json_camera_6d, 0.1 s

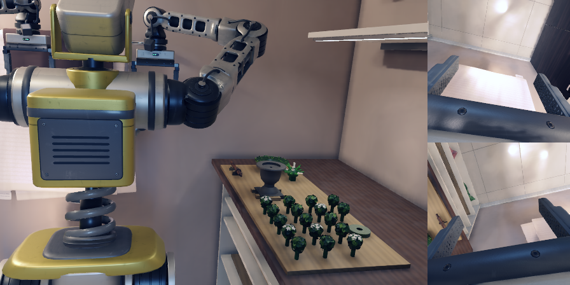R -180 -160 1113, -6 97 25, -98 -1 -18, 110. L -557 -204 1111, -6 97 25, -98 -1 -18, 110. Base. Camera 1255, 6 -97 -25
{"right": {"position": [-0.180, -0.160, 1.113], "rotation": [0.172, 0.252, -0.952, -0.983, -0.013, -0.181], "gripper": 0.110}, "left": {"position": [-0.557, -0.204, 1.111], "rotation": [0.175, 0.252, -0.952, -0.983, -0.011, -0.183], "gripper": 0.110}, "base": [0.000, 0.000, 0.000]}

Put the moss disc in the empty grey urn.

{"right": {"position": [-0.180, -0.160, 1.114], "rotation": [0.172, 0.251, -0.952, -0.983, -0.012, -0.181], "gripper": 0.110}, "left": {"position": [-0.556, -0.204, 1.111], "rotation": [0.174, 0.252, -0.952, -0.983, -0.011, -0.183], "gripper": 0.110}, "base": [0.015, -0.001, -0.097]}
